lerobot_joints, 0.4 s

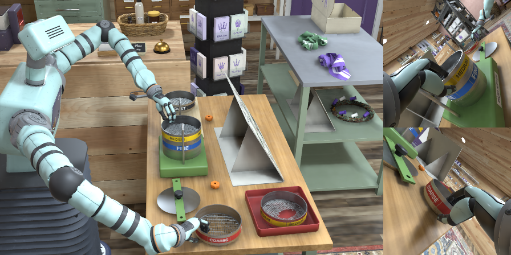R joints 73 83 -101 72 24 44 42, 583 -424 808, 40 31 -86, 68 53 50, 22, tips 12 22 104, 18 57 105, 3 57 105. L joints -68 145 68 112 -9 -6 116, 509 91 927, 25 -35 -90, -56 71 -43, 13, tips 12 -26 104, 17 -51 105, 4 -52 105. Torso joints 168. Base. Camera 487 -1530 1847, 6 86 -51, 100 -7 -1
{"right_j1.pos": 73.3, "right_j2.pos": 82.6, "right_j3.pos": -101.2, "right_j4.pos": 71.7, "right_j5.pos": 24.5, "right_j6.pos": 44.5, "right_j7.pos": 42.1, "right_grip.pos": 27, "right_thumb_x.pos": 12.4, "right_thumb_y.pos": 22.3, "right_thumb_z.pos": 104.2, "right_index_x.pos": 17.7, "right_index_y.pos": 56.6, "right_index_z.pos": 105.2, "right_middle_x.pos": 3.2, "right_middle_y.pos": 56.7, "right_middle_z.pos": 105.3, "left_j1.pos": -68.0, "left_j2.pos": 144.9, "left_j3.pos": 68.3, "left_j4.pos": 111.9, "left_j5.pos": -8.8, "left_j6.pos": -6.3, "left_j7.pos": 115.9, "left_grip.pos": 16, "left_thumb_x.pos": 12.2, "left_thumb_y.pos": -25.8, "left_thumb_z.pos": 104.1, "left_index_x.pos": 16.7, "left_index_y.pos": -50.9, "left_index_z.pos": 105.5, "left_middle_x.pos": 3.6, "left_middle_y.pos": -51.8, "left_middle_z.pos": 105.2, "t1.pos": 168.4, "forward.pos": 0.0, "left.pos": 0.0, "turn_left.pos": 0.0}

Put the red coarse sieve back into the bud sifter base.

{"right_j1.pos": 73.1, "right_j2.pos": 82.5, "right_j3.pos": -101.1, "right_j4.pos": 71.8, "right_j5.pos": 24.7, "right_j6.pos": 44.3, "right_j7.pos": 41.8, "right_grip.pos": 10, "right_thumb_x.pos": 12.5, "right_thumb_y.pos": 29.3, "right_thumb_z.pos": 104.2, "right_index_x.pos": 17.7, "right_index_y.pos": 49.2, "right_index_z.pos": 105.2, "right_middle_x.pos": 3.3, "right_middle_y.pos": 48.5, "right_middle_z.pos": 105.4, "left_j1.pos": -56.1, "left_j2.pos": 141.7, "left_j3.pos": 61.5, "left_j4.pos": 114.3, "left_j5.pos": -4.4, "left_j6.pos": -2.5, "left_j7.pos": 115.1, "left_grip.pos": 24, "left_thumb_x.pos": 12.2, "left_thumb_y.pos": -23.6, "left_thumb_z.pos": 104.1, "left_index_x.pos": 17.7, "left_index_y.pos": -55.7, "left_index_z.pos": 105.4, "left_middle_x.pos": 3.6, "left_middle_y.pos": -55.1, "left_middle_z.pos": 105.2, "t1.pos": 168.5, "forward.pos": -0.1, "left.pos": -0.1, "turn_left.pos": 0.0}
